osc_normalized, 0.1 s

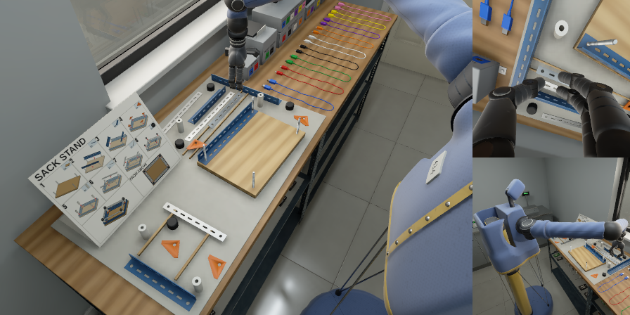R 774 -619 109, 0 1 -100, -15 99 1, 22, tips 0 -23 177, 15 22 178, -15 21 178. Base. Camera 369 443 987, 24 -59 -77, -94 -35 -2

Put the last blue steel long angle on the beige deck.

[0.013, -0.095, 0.002, 0.000, -0.004, -0.132, 0.71, 0.000, 0.000, 0.000, 0.000, 0.000, 0.000, 0.000, 0.000, 0.000, 0.000, 0.000, 0.000]
